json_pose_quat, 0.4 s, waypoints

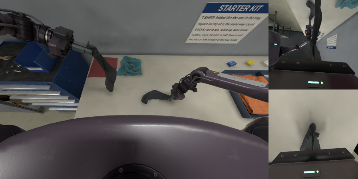R 386 -295 59, 0 12 -99, -100 -1 0, 4. L 444 193 445, 0 -90 -44, 100 1 -2, 4. Base. Head 0 63. Camera 118 0 716, 45 0 -89, 0 -100 0
{"right": {"position": [0.386, -0.295, 0.059], "rotation": [0.040, -0.709, 0.703, 0.042], "gripper": 0.004}, "left": {"position": [0.444, 0.193, 0.445], "rotation": [0.371, 0.594, 0.606, -0.377], "gripper": 0.004}, "base": [0.000, 0.000, 0.000], "head": [-0.001, 1.100]}

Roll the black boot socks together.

{"right": {"position": [0.385, -0.247, 0.127], "rotation": [0.061, -0.707, 0.701, 0.062], "gripper": 0.006}, "left": {"gripper": 0.006}, "head": [0.001, 1.099]}
